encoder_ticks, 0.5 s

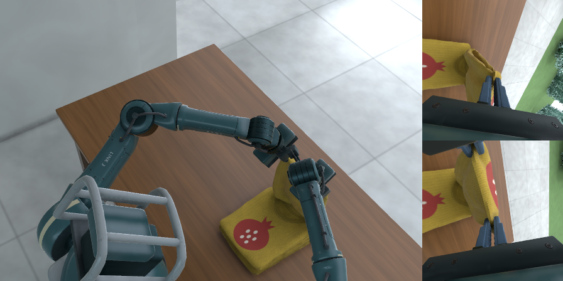R joints 115 28 -93 84 84 -82 -29, 594 -116 1050, 54 2 -84, 84 -9 54, 7. L joints 124 11 -109 71 -79 68 142, 609 13 1050, 54 -10 -84, 83 -9 54, 7. Torso joints 266. Base. Camera -134 -429 2132, 45 44 -78, 74 -67 4
3358,2366,990,3001,3008,1117,1722,7,3460,2168,802,2851,1150,2819,3668,7,266,0,0,2048

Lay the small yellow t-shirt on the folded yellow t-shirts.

3366,2392,980,3086,3020,1108,1780,7,3475,2214,801,2959,1146,2810,3721,8,266,0,0,2048
